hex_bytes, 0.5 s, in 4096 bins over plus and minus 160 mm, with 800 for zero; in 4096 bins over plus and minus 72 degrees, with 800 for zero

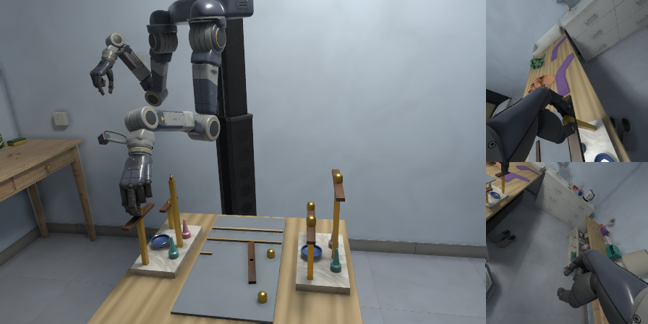R -619 205 1563, 0 100 1, -46 1 -89, 15, tips 15 26 124, 15 68 125, 6 43 74, -10 41 66, -21 39 59. L -301 411 813, 1 100 1, 2 -1 100, 13, tips 17 -32 124, 23 -58 124, 6 -63 125, -9 -40 61, -21 -39 55. Base. Camera 605, -2 34 94, 100 5 0

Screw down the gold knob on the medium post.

800800800800800800D7E800800800800800800800800800800800800800800800804803801800801E03FF87F37F47F48008008007FD80D7FA8017FC7D87FA7F17E7800800800
